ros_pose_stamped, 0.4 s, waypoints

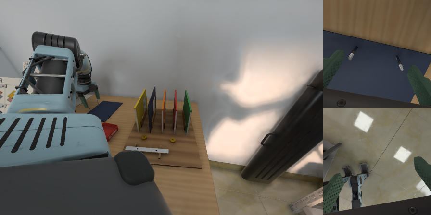R 471 -372 186, 0 0 -100, 0 -100 0, 110. L 169 833 62, -1 -1 -100, 69 72 -2, 100. Base. Head 56 33. Camera 200 74 408, 47 70 -54, 83 -56 0
right_pose: {position: {x: 0.4711, y: -0.3723, z: 0.1859}, orientation: {x: 1.000, y: 0.000, z: 0.000, w: 0.000}}
right_gripper: {position: 0.1100}
left_pose: {position: {x: 0.1693, y: 0.8334, z: 0.0624}, orientation: {x: -0.374, y: -0.927, z: 0.007, w: 0.005}}
left_gripper: {position: 0.1000}
base: {forward: 0.0000, left: 0.0000, turn_left: 0.000}
head: {pan: 0.977, tilt: 0.571}

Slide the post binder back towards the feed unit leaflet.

right_pose: {position: {x: 0.4707, y: -0.3733, z: 0.1857}, orientation: {x: 1.000, y: 0.000, z: 0.000, w: 0.000}}
left_pose: {position: {x: 0.1693, y: 0.8334, z: 0.0304}, orientation: {x: -0.375, y: -0.927, z: 0.007, w: 0.003}}
base: {forward: -0.0004, left: 0.0002, turn_left: 0.001}
